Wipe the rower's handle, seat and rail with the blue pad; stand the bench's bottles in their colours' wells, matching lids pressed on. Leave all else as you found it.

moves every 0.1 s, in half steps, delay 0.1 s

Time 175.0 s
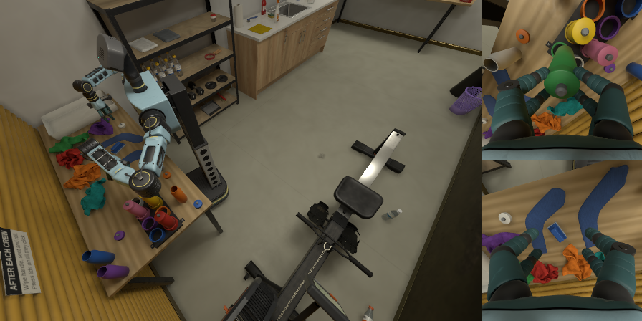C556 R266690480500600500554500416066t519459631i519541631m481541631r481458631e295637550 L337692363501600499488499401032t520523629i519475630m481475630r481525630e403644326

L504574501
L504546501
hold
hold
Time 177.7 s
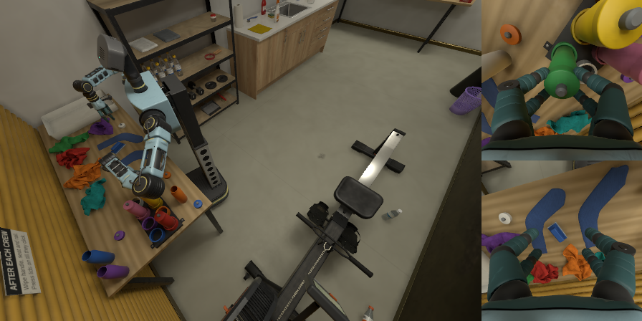C556 R266690480500600500554500416066t519459631i519541631m481541631r481458631e295638550 L336718366500600499487499401032t520524629i519475630m481475630r481525630e400654327

Lt500503500i500497500m500497500r500503500
Lt500504500i500496500m500496500r500505500
Lt499508501i500493500m500492500r500508500
Lt499509502i500492501m500491501r500508501
Lt498507502i500495501m500495501r500505501
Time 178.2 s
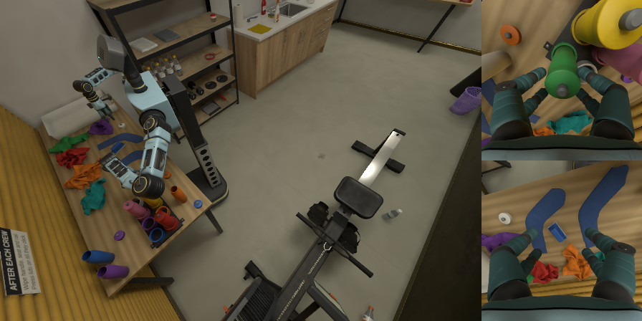C556 R266690480500600500554500416066t519459631i519541631m481541631r481458631e295638550 L336718366500600499487500401046t520531630i519469630m481468630r481532631e400654327

Lt499502501
R500502503 L501496501500498500500r500499500
R493512513 L501482501500494500500r500499500
R482524524 L503462500500486500500
